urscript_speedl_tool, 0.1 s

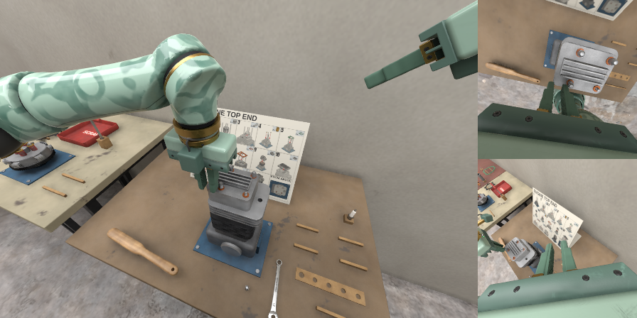R 232 95 311, -40 70 59, 82 -2 57, 15. L -63 281 241, 0 100 1, 94 0 -33, 15. Base. Head 0 41. Camera 567, 0 66 75, 100 0 0

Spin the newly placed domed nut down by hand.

speedl(in_tool([0.000, 0.000, 0.000, 0.00, 0.00, 0.00]), a=5) # right
rq_move(220) # right
speedl(in_tool([0.060, -0.006, 0.006, 0.00, 0.00, 0.00]), a=5) # left
rq_move(220) # left
set_base([-0.001, 0.000, 0.01])
set_head([0.00, 0.00])
